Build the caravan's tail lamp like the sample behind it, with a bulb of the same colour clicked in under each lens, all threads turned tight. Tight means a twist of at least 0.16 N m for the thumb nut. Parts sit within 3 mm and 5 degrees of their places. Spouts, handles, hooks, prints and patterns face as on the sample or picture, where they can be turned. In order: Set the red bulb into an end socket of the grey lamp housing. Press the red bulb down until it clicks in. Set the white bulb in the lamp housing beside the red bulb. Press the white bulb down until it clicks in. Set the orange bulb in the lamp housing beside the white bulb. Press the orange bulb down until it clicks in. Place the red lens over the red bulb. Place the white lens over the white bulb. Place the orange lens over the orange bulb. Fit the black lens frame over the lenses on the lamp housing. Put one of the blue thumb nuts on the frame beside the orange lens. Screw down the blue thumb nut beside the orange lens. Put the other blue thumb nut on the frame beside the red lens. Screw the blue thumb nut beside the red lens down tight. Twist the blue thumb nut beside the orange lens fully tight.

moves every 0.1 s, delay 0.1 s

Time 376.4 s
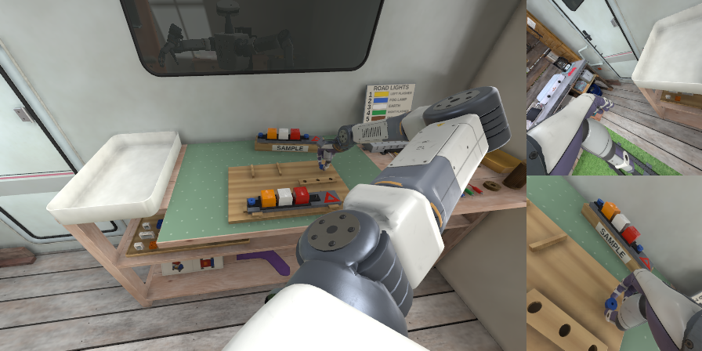C539 R564624426500600500474500597009t515530624i515564625m507544566r490541559l479540553e589535334 L378571304500600500585500448096t515512623i521394624m504394625r487393622l472396602e387553214 E441539

R490488472500503500500
R488490468500503500500m500501498r500501499l500501499
R487492465500503500500e483457493
R486494463e495472486
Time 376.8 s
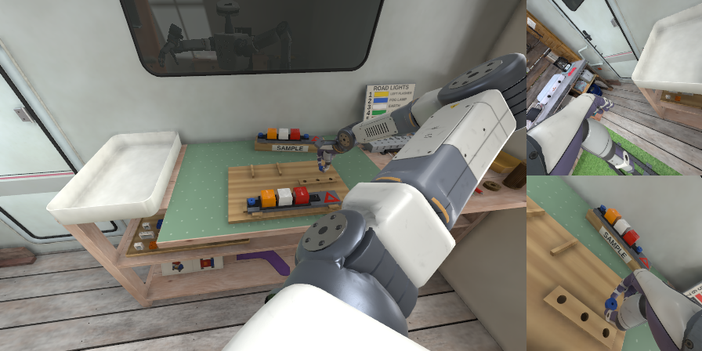C539 R561620416500600501477500597009t515530624i515564625m507544564r490541557l478541552e587522330 L378571304500600500585500448096t515512623i521394624m504394625r487393622l472396602e387553214 E441539

R483494457500503501500r499501499e517492471
R482494452501504501500e531507461
R482495449501505501500e532512459
R483497451500505500500
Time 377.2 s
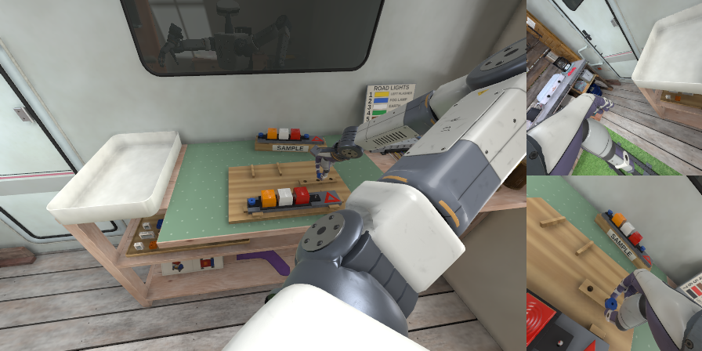C539 R555617400500600501481499598009t515530624i515564625m507545563r490542556l478542551e591516321 L378572304500600500585500448096t515512623i521394624m504394625r487393622l472396602e388553214 E441539

R484500459
R488502469500502500500
R493505480
R496506488500501500500
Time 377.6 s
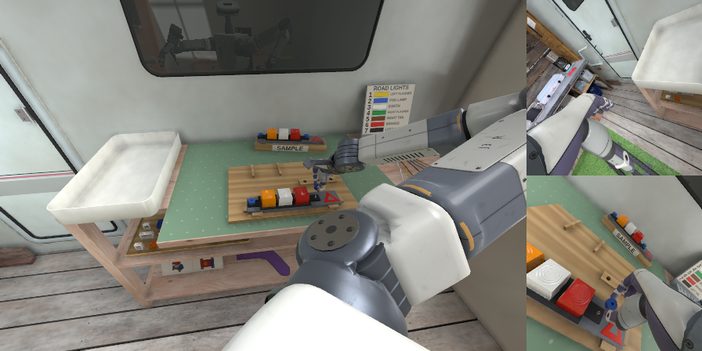C539 R549616385500600502486498599009t515530624i515564625m507545563r490542556l478542551e599520310 L378571304500600500585500448096t515512623i521394624m504394625r487393622l472396602e387553214 E441539

R499505495499501500500
R499503498
hold
hold
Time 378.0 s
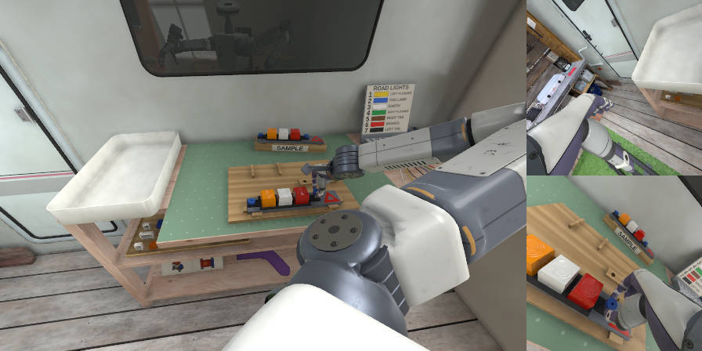C539 R548618381500600502487498599009t515530624i515564625m507545563r490542556l478542551e600522308 L378571304500600500585500448096t515512623i521394624m504394625r487393622l472396602e387553214 E441539

R500500500
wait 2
R500501500
R500502500
R500504500
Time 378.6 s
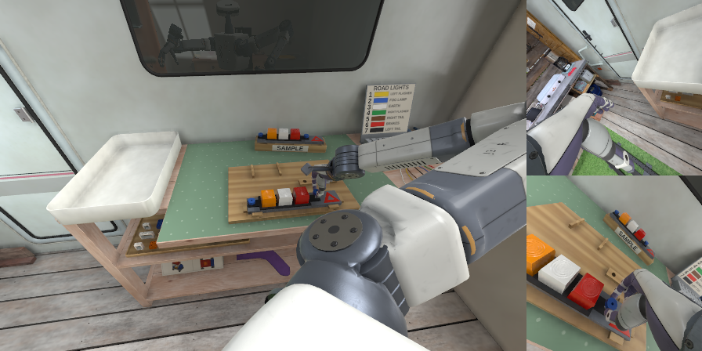C539 R548619380500600501487499599009t515530624i515564625m507545563r490542556l478542551e600522308 L378571304500600500585500448096t515512623i521394624m504394625r487393622l472396602e387553214 E441539

R500505500
R500506500
R500506500
R500505500
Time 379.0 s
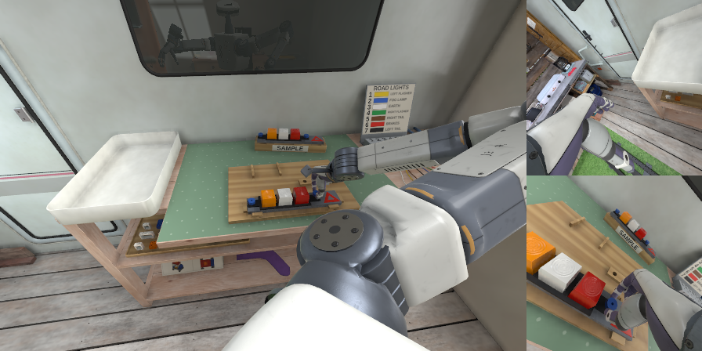C539 R548620380500600501487499599009t515530624i515564625m507545563r490542556l478542551e600524309 L378571304500600500585500448096t515512623i521394624m504394625r487393622l472396602e387553214 E441539

R500503500
hold
R500501500
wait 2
Rt501508498i501492498m500500501
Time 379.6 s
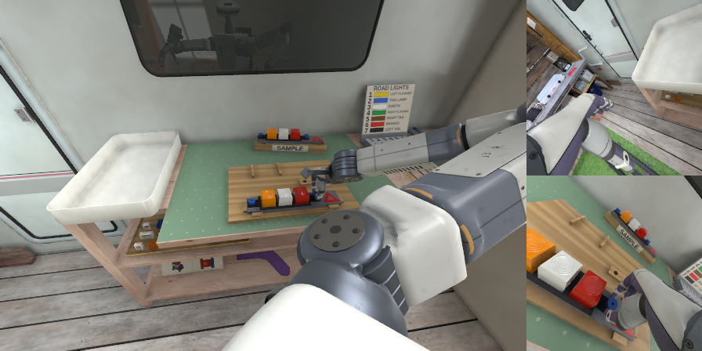C539 R548622381500600501487499599009t515530624i515564625m507545563r490542556l478542551e601525310 L378571304500600500585500448096t515512623i521394624m504394625r487393622l472396602e387553214 E441539

Rt500499500i500501500m500500502r500499501l500500501
Rt500495500i501505500r500499502l500499502
Rt496496500i504504500m500500503r500499503
Rt490499500i509500500l501499502
Rt486505500i513495500m500500502r500500502l501500502
Rt488507500i512493500m500500502
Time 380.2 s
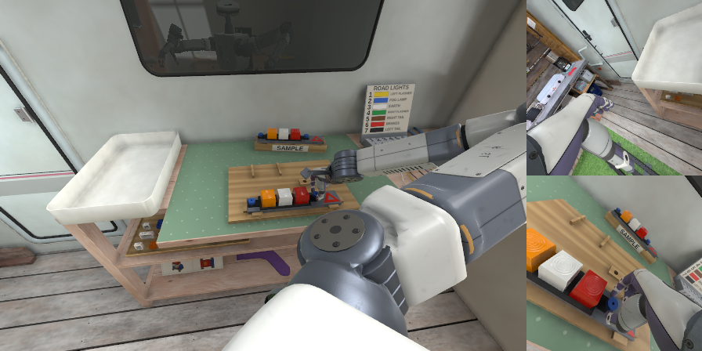C539 R548622381500600501487499599015t510526624i520568625m507545566r490541559l478540553e601525310 L378571304500600500585500448096t515512623i521394624m504394625r487393622l472396602e387553214 E441539

Rt494508500i505493500r500500501
Rt502509500i498492499r500500501l500500501
Rt507510499i494490498m500500501
Rt510507500r500500501
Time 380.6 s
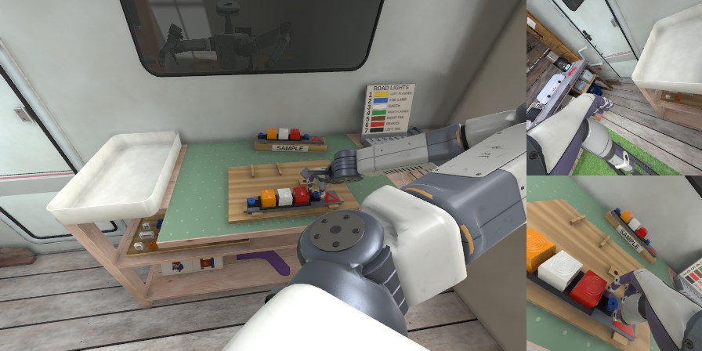C539 R548622381500600501487499599002t500534624i530559625m507545568r490541560l478541555e601525310 L378571304500600500585500448096t515512623i521394624m504394625r487393622l472396602e387553214 E441539

Rt509506499i496494498
Rt509506499i496494498l501500501
Rt510506498i495494497
Rt510506498i494494497m500500501
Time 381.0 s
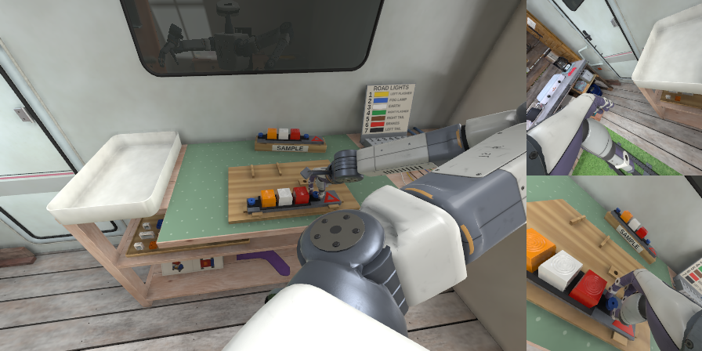C539 R548622381500600501487499599003t503534624i527559626m507545569r490541561l478541556e601525310 L378571304500600500585500448096t515512623i521394624m504394625r487393622l472396602e387553214 E441539

Rt511507498i494494497
Rt511508497i494493497
Rt510510497i494492497
Rt508510497
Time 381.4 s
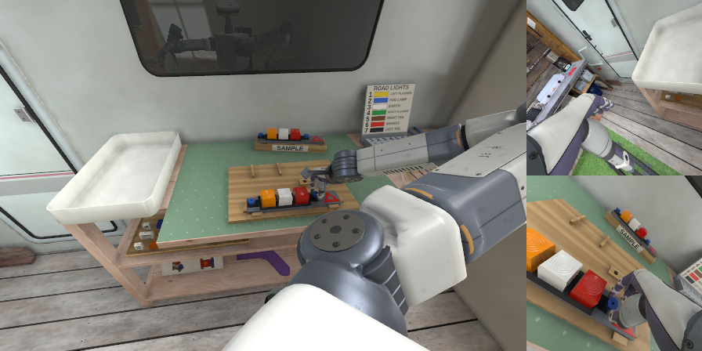C539 R548622381500600501487499599008t509531625i521563626m507545570r490541561l479541556e601525310 L378571304500600500585500448096t515512623i521394624m504394625r487393622l472396602e387553214 E441539

Rt504500500i498500500
Rt502498499i499503500r500500501
Rt501496500i499505500
Rt499497500i501503500
